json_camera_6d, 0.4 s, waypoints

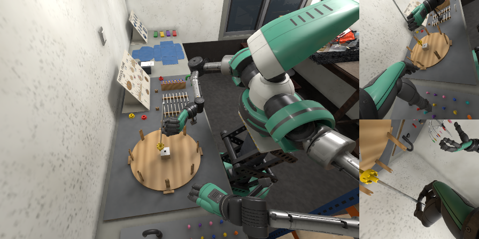R -87 36 747, -99 10 -6, 11 72 -68, 0, tips 18 37 105, 19 54 108, 6 45 63, -10 43 56, -22 42 50. L 103 276 558, 2 69 72, 68 52 -52, 96, tips 15 12 123, 21 -106 124, 4 -106 125, -12 -107 122, -28 -104 102. Base. Camera 826, -2 -69 -73
{"right": {"position": [-0.087, 0.036, 0.747], "rotation": [0.027, 0.683, 0.730, 0.113, 0.723, -0.681], "gripper": 0.000, "thumb": [0.018, 0.037, 0.105], "index": [0.019, 0.054, 0.108], "middle": [0.006, 0.045, 0.063], "ring": [-0.010, 0.043, 0.056], "little": [-0.022, 0.042, 0.050]}, "left": {"position": [0.103, 0.276, 0.558], "rotation": [0.734, -0.502, 0.457, 0.679, 0.521, -0.518], "gripper": 0.096, "thumb": [0.015, 0.012, 0.123], "index": [0.021, -0.106, 0.124], "middle": [0.004, -0.106, 0.125], "ring": [-0.012, -0.107, 0.122], "little": [-0.028, -0.104, 0.102]}, "base": [0.000, 0.000, 0.000]}

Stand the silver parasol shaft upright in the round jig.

{"right": {"position": [-0.089, 0.037, 0.749], "rotation": [0.135, 0.677, 0.724, 0.080, 0.721, -0.689], "gripper": 0.000, "thumb": [0.020, 0.053, 0.096], "index": [0.022, 0.037, 0.096], "middle": [0.006, 0.045, 0.063], "ring": [-0.010, 0.043, 0.056], "little": [-0.021, 0.042, 0.050]}, "left": {"position": [0.103, 0.276, 0.558], "rotation": [0.734, -0.502, 0.457, 0.679, 0.521, -0.518], "gripper": 0.096, "thumb": [0.015, 0.012, 0.123], "index": [0.021, -0.106, 0.124], "middle": [0.004, -0.106, 0.125], "ring": [-0.012, -0.107, 0.122], "little": [-0.028, -0.104, 0.102]}, "base": [0.000, 0.000, 0.000]}
